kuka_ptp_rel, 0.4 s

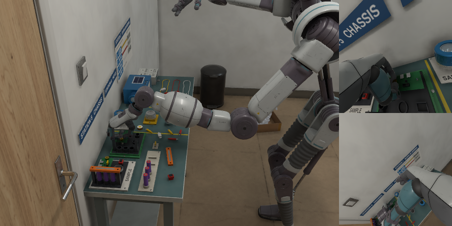R joints 105 36 -60 133 -126 100 -25, 604 25 1373, 46 73 -51, 70 -65 -30, 119, tips 21 -14 152, 30 130 154, 6 130 155. L joints 51 9 -4 76 -3 -74 21, 878 302 838, 0 0 -100, -94 -34 0, 2, tips 24 -40 134, 27 -72 136, 9 -54 93. Torso joints 518. Base. Camera 504 1615 1807, 10 -85 -52, -99 -11 -1

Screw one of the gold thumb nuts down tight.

R: PTP_REL {A1 -0.06, A2 0.06, A3 0.00, A4 -0.08, A5 -0.02, A6 -0.11, A7 -0.10}
L: PTP_REL {A1 2.20, A2 6.66, A3 -2.42, A4 -4.70, A5 27.55, A6 4.19, A7 -33.19}
L: GRIP(0.5)
L: SET_thumb({thumb_x 1.0, thumb_y -1.3, thumb_z -1.7})
L: SET_index({index_x 0.9, index_y 3.7, index_z -1.7})
L: SET_middle({middle_x 0.0, middle_y 0.0, middle_z -3.8})
